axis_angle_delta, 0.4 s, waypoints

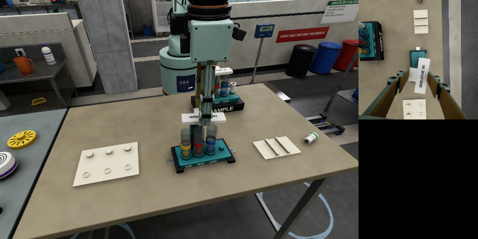R 807 -115 1055, 0 0 -100, 98 -19 0, 65. Base. Camera 1230 -269 1369, -77 15 -61, 21 98 -2

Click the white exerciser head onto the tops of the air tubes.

position: -0.3 -1.4 -1.4; rotation: -0.04 -0.04 1.00 10.1; gripper: 5.7
base: 0.0 -0.1 0.0
